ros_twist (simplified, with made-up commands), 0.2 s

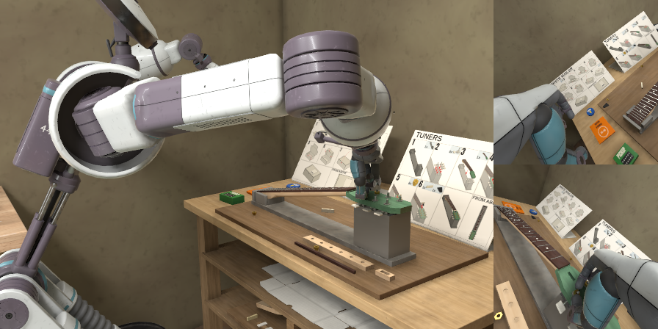R 714 -170 167, 5 3 -100, 77 63 6, 4, tips 25 41 133, 27 76 135, 9 54 89. L 562 518 351, 1 0 -100, -100 0 -1, 42, tips 22 -16 147, 21 -101 148, 9 -55 93. Base. Camera -19 -1274 566, 33 92 -23, 94 -35 -4

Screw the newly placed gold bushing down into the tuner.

right_twist: {linear: {x: 0.005, y: 0.006, z: 0.003}, angular: {x: 0.01, y: 0.01, z: 0.88}}
right_gripper: {position: 0.001}
right_thumb: {thumb_x: 0.000, thumb_y: 0.013, thumb_z: 0.000}
right_index: {index_x: 0.006, index_y: -0.018, index_z: -0.001}
right_middle: {middle_x: 0.000, middle_y: -0.001, middle_z: 0.013}
left_twist: {linear: {x: 0.000, y: 0.000, z: 0.000}, angular: {x: 0.00, y: 0.00, z: 0.00}}
left_gripper: {position: 0.042}
left_thumb: {thumb_x: 0.000, thumb_y: 0.000, thumb_z: 0.000}
left_index: {index_x: 0.000, index_y: 0.000, index_z: 0.000}
left_middle: {middle_x: 0.000, middle_y: 0.000, middle_z: 0.000}
cmd_vel: {linear: {x: 0.000, y: 0.000}, angular: {z: 0.00}}
